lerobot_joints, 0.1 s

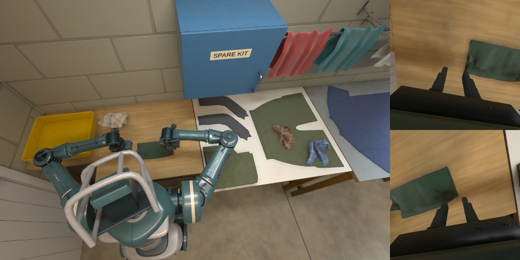R joints 97 40 -94 122 -90 87 -92, 381 -117 93, 9 0 -100, -11 -99 -1, 34. L joints 92 46 -87 125 88 -92 80, 376 149 97, 10 2 -99, 1 -100 -2, 36. Torso joints 326. Base. Camera -56 -201 1080, 49 -6 -87, -9 -100 2
{"right_j1.pos": 97.4, "right_j2.pos": 39.5, "right_j3.pos": -94.2, "right_j4.pos": 121.7, "right_j5.pos": -90.1, "right_j6.pos": 86.7, "right_j7.pos": -91.7, "right_grip.pos": 31, "left_j1.pos": 92.0, "left_j2.pos": 45.7, "left_j3.pos": -87.3, "left_j4.pos": 125.1, "left_j5.pos": 87.7, "left_j6.pos": -92.4, "left_j7.pos": 79.7, "left_grip.pos": 33, "t1.pos": 325.5, "forward.pos": 0.0, "left.pos": 0.0, "turn_left.pos": 0.0}

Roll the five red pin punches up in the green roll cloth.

{"right_j1.pos": 97.6, "right_j2.pos": 41.6, "right_j3.pos": -94.0, "right_j4.pos": 124.2, "right_j5.pos": -90.2, "right_j6.pos": 86.9, "right_j7.pos": -97.8, "right_grip.pos": 31, "left_j1.pos": 91.4, "left_j2.pos": 43.2, "left_j3.pos": -87.2, "left_j4.pos": 125.3, "left_j5.pos": 88.0, "left_j6.pos": -92.3, "left_j7.pos": 82.4, "left_grip.pos": 30, "t1.pos": 325.5, "forward.pos": 0.0, "left.pos": 0.0, "turn_left.pos": 0.0}
